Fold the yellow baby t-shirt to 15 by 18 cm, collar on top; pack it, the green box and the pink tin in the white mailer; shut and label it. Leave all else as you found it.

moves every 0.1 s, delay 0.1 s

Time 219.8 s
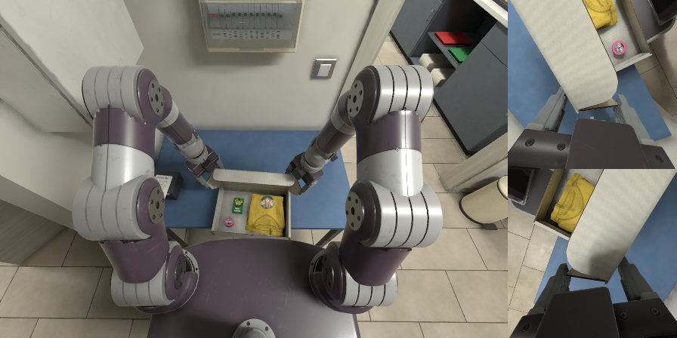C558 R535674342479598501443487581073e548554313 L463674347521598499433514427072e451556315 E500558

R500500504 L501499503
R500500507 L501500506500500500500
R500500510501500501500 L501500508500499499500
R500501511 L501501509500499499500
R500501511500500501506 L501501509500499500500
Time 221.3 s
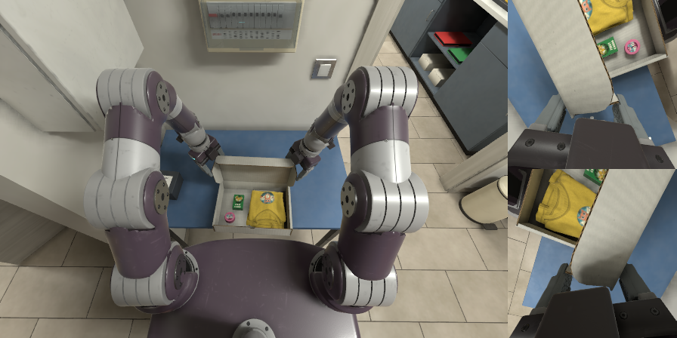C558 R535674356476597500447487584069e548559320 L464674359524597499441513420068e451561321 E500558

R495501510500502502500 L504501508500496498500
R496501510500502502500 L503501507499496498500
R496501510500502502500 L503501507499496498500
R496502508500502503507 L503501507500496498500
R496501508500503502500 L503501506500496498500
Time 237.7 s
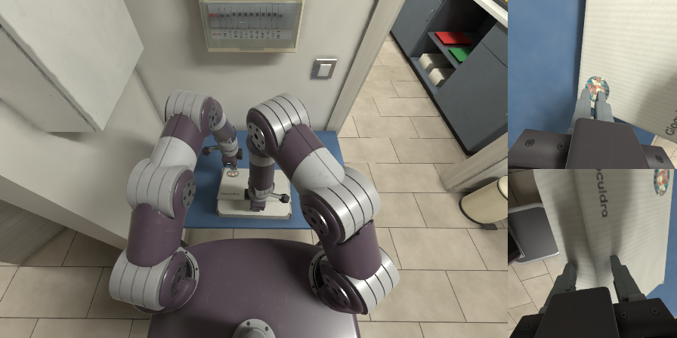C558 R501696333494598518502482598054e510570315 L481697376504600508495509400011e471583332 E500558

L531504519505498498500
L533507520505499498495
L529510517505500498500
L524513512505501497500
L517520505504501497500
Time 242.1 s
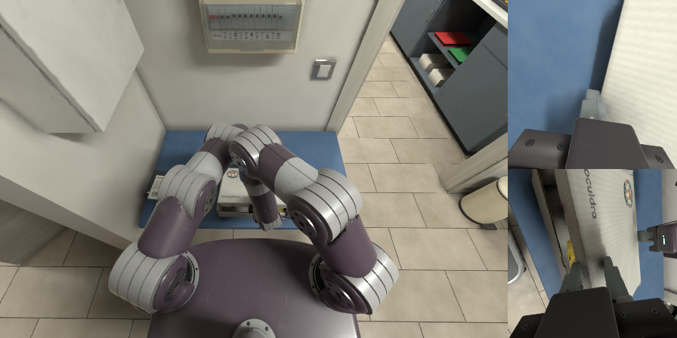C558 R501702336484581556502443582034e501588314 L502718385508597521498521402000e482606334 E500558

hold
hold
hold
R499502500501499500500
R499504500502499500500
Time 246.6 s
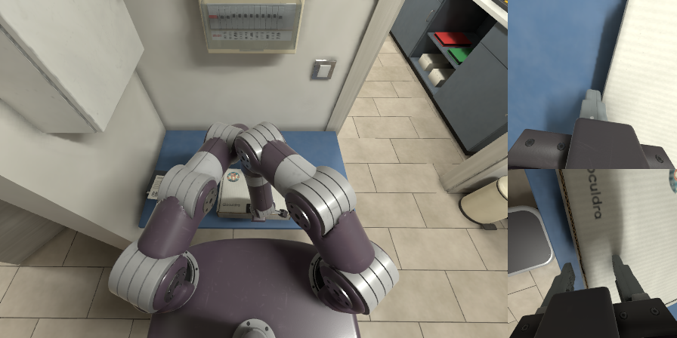C558 R501716331491595529501471596059e503592319 L502718385508597521498521402000e482606334 E500558

R500502499
R500502499
hold
hold
hold
R500493499500500500496 L500493501500500500510
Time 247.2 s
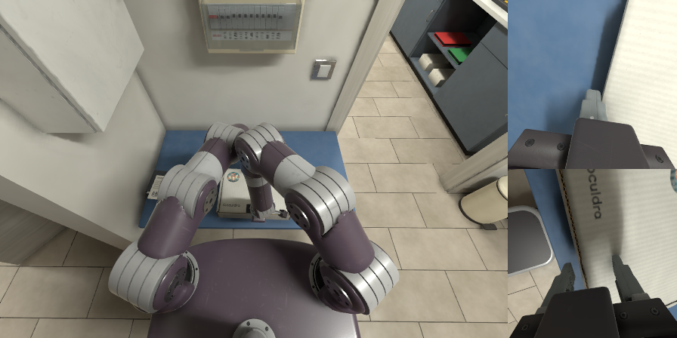C558 R501717331491595529501471596059e503592319 L502718385508597521498521402000e482606334 E500558

R500486499500500500486 L500485502
R500478500501500501500 L500478502
R501473500502499502488 L500473501501500500509
R505472501504499504500 L498471498502500499500
R510474503506498505491 L495472495503500499507
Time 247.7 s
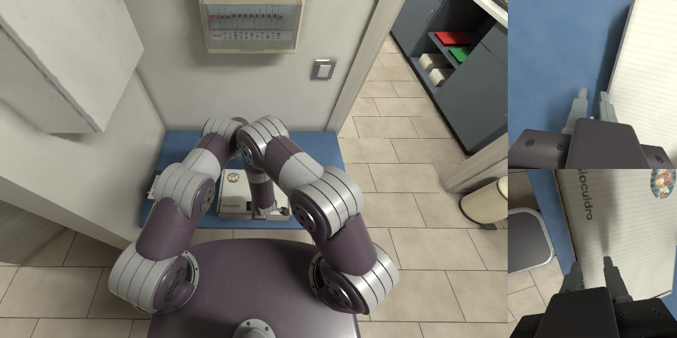C558 R501708331489595530501470595033e505584317 L502710386508597521498522402019e481599333 E500558

R513476504506498505500 L493475492503499499500
R515480504505498504496e524486500 L492479491503499499504
R513485504505499503500 L493485492502500499500
R510489503504499502500 L494489492501500500500
R506494501 L496493496501500500500
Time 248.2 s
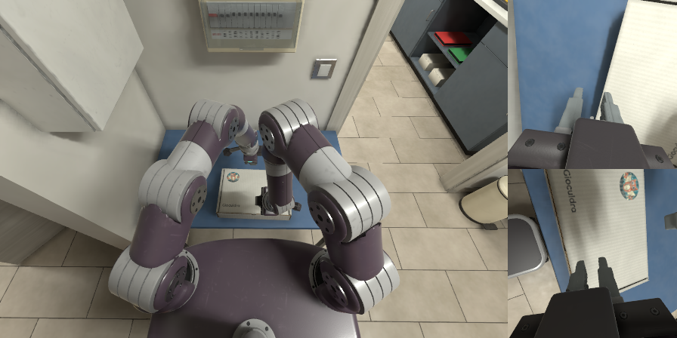C558 R508695334480590539501460592020e515574317 L499697382510596527499527404030e478584329 E500558

hold
L500500499
hold
B499500500
B491502500
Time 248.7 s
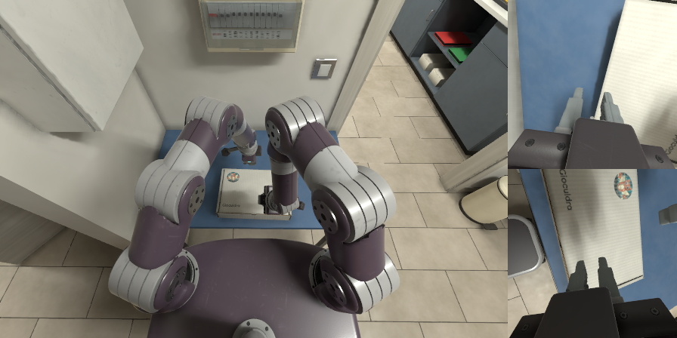C558 R509694334479589540500459591020e518574318 L498695381510596528499528404030e478582328 E500558

B478505500
B463508500
B453510499
B447511499
R499499499 B448510500
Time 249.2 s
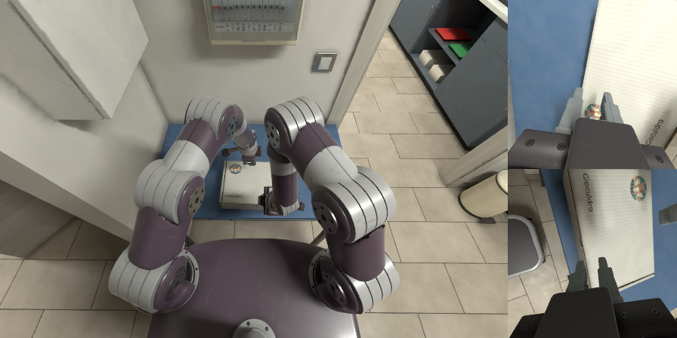C558 R509694333479589540500459591020e517573316 L498695380510596527499528404030e478582326 E500558

B456509500
B467507500
B481504500
hold
hold
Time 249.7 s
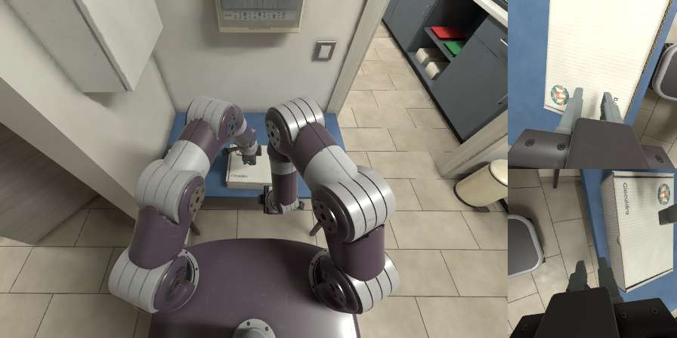C558 R509694336480589540500459591020e518574320 L498695382510595528499528404030e478582331 E500558

hold
hold
hold
hold
hold
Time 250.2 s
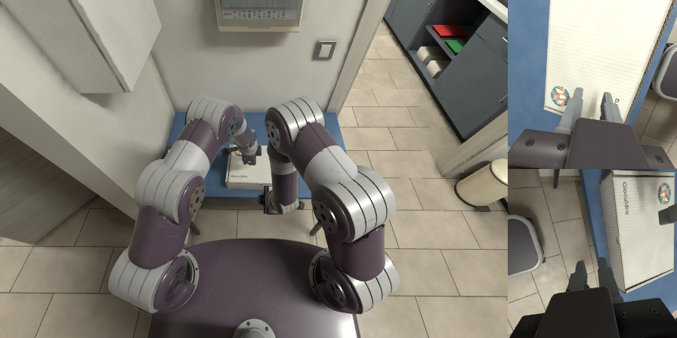C558 R509694334479589540500459591020e517574317 L498695381510596527499528404030e478582328 E500558

hold
hold
hold
L493497497503500500500
L485496496506501499500
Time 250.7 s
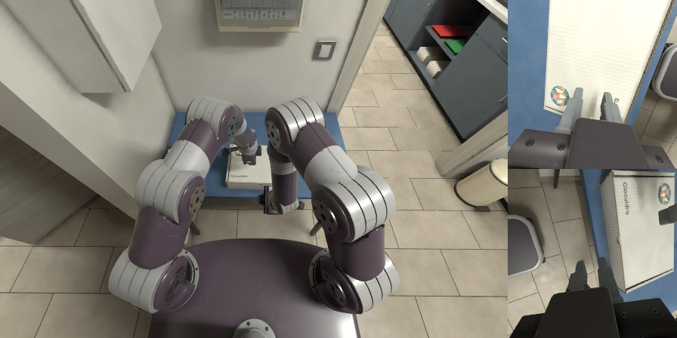C558 R509694334479589540500459591020e517574318 L498695381510596527499528404030e478582328 E500558

L478496494508501499500
L470495493511500499500
L466495493513500500500
R500499500 L465497493513499500500
R502499505 L463498493513498500500
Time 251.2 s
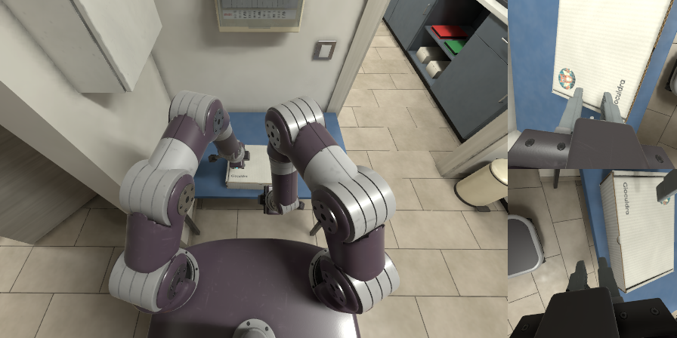C558 R509694335479589540500459591020e518574318 L483693378512588546499546411030e468577327 E500558

R504500512501500499497 L463499493514497501500
R506500519502501499500 L461500492514497501500
R507499524503501499500 L459501492515497502500
R507499527504501499500 L456503492516499502500
R508500527503501498496 L453504491516501502500
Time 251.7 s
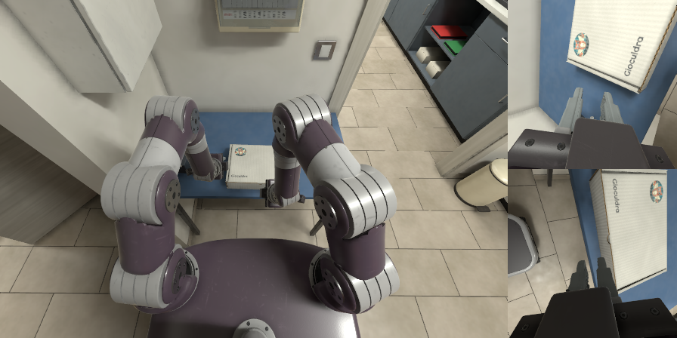C558 R512694344481588543500456590017e523574322 L462693374508573568501568427030e454583328 E500558

R508500527503501498500 L451505490516502502500
R507499527503501499500 L451507490517502502500
R507499526503501499500 L452507491517501502500
R508499527503501498496 L454508492517501502500
R508499527503501498500 L458508493516501501500
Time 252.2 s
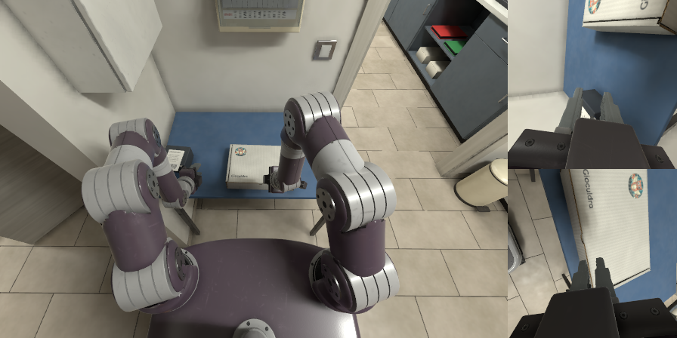C558 R515695360484586548501452588009e528576325 L436697370509550586497587450030e425601323 E500558

R508500527504501499500 L461509494515500500500
R508499527504501499500 L462510495515500499500
R509499526503501499500 L464512495515500499500
R508499526503501499500 L467513495514500499500
R508499527503501499503 L470513496513499498500
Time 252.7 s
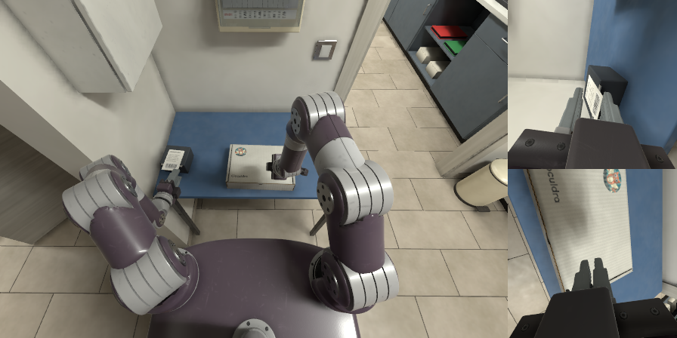C558 R519695374486584552501447585009e531579328 L416702367510525596497597475030e408619313 E500558

R509500527503501498503 L475513497512499499500
R509499527503501499488 L481512499510500499500
R508499524503501499500 L488509501507500499500
R507499520503500499500 L493506502504499500500
R505499515502500499500 L497504503503499500500
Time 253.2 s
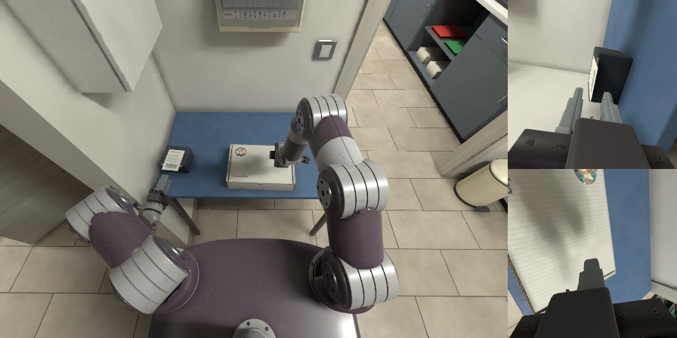C558 R523695390489581557501443582000e535584332 L404710367511504599500600496030e403640303 E500558

R504499511 L499503502
R503499506501501500500
hold
hold
hold
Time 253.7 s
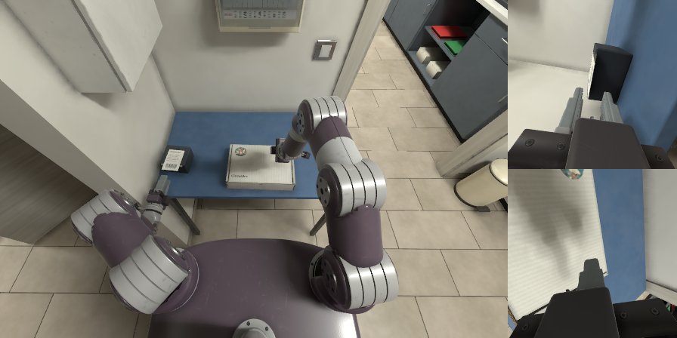C558 R524696394490581558501441581000e535585333 L403711367509502600500600498030e403642303 E500558

hold
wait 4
L503498504501501500497
L504498508501501500493
L506498514
L509498520501502500497
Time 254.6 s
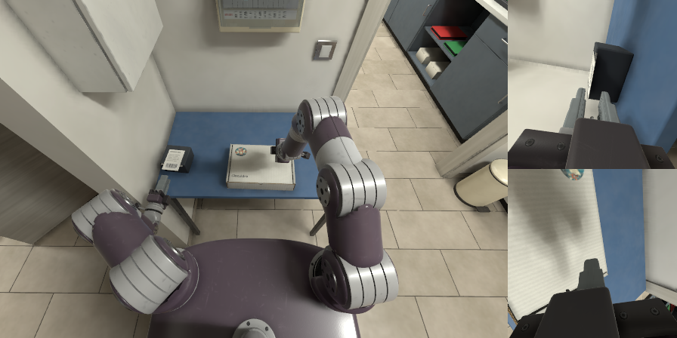C558 R524695395490580559501441581000e536585334 L403711369507502600500600498023e405642305 E500558

L511497525
L513498530501505500497
L503501504499500500500 B500500500
L505501502499502500503
hold
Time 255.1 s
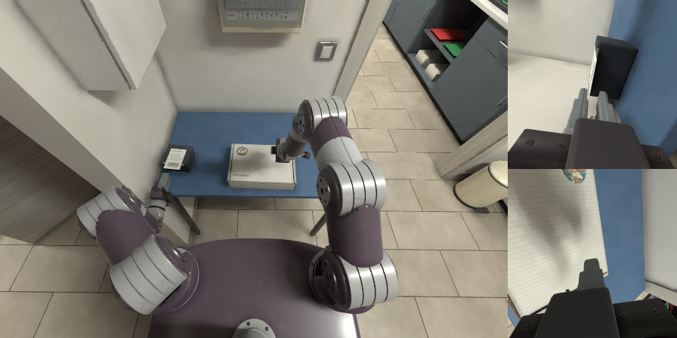C558 R525695396490580559501441581000e537585336 L403711372501502600500600498017e407641309 E500558

hold
L501497503
hold
L501498502501503500500
L502498500
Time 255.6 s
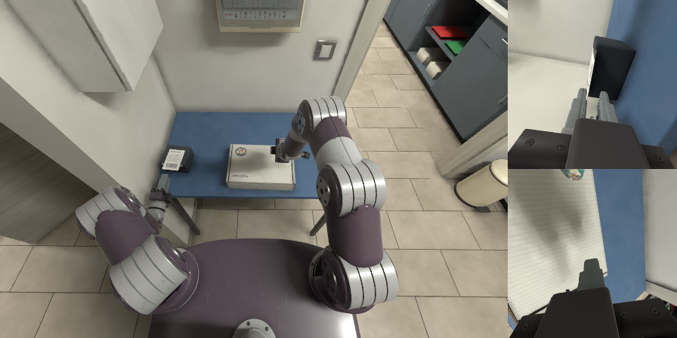C558 R524695395490580558501441581000e535585334 L402711370501503600500600497020e406642307 E500558

L502497499
L501497499501503500488
L502497498501501500500
L503497497501500500513
L505498496501499500500
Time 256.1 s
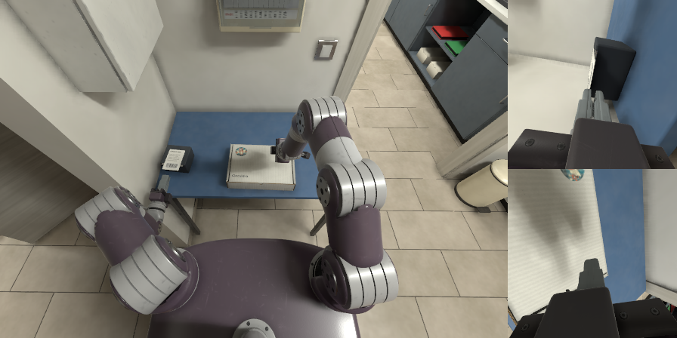C558 R524695394490581558501441581000e535585333 L402711370502502600500600498006e406641306 E500558

L506498497501498500500
L506498497501497500500
L506498498501497500500
L506498499500497500500
L506498500500497500500
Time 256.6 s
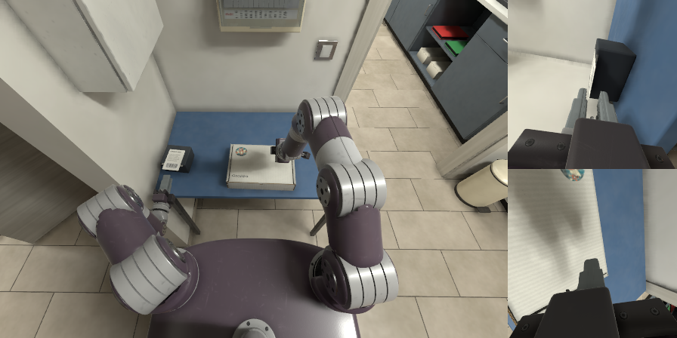C558 R524695394490581558501441581000e535585333 L405711368497501600500600499019e409641307 E500558

L505498501501498500503
L505498501501498500500
L505498502500498500500
L504498503500498500500
L504498504501498500500
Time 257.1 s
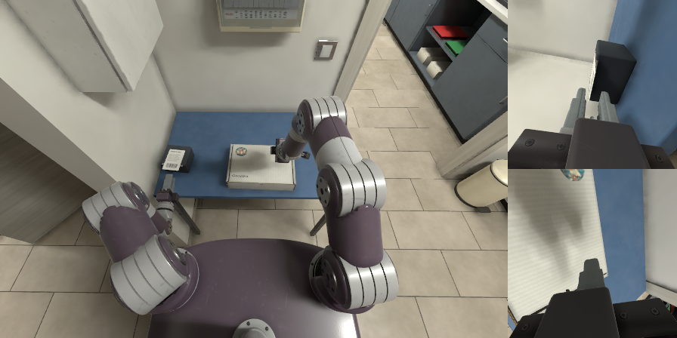C558 R524695394490581558501441581000e535585333 L408710370493501600500600499022e412641310 E500558

L504499503
L504499503500499500500
L504498504500498500497
L504498504
L504499503500499500500
